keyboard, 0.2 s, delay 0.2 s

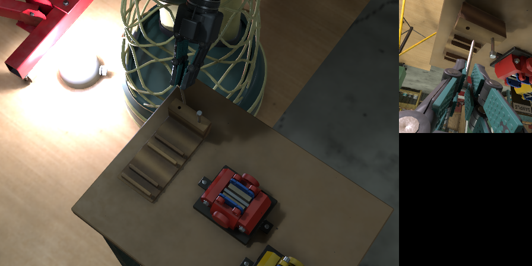R -37 1061 588, -25 73 -64, 89 -8 -44, 10. Camera 1226, -1 92 40, 100 1 0

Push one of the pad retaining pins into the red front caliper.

> d21 r24 s8 k6 e11 l10 x10
